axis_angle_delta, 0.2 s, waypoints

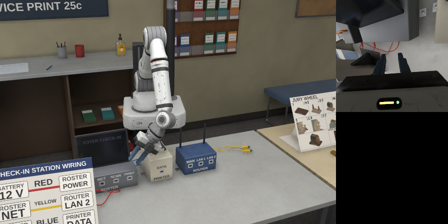R 571 -68 156, 5 -60 -80, -14 79 -60, 30. Base. Camera 1823 -50 920, -91 9 -40, 10 100 1

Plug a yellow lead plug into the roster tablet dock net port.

position: -2.3 5.8 0.7; rotation: 0.97 0.12 0.23 4.3
base: 0.0 0.0 0.0
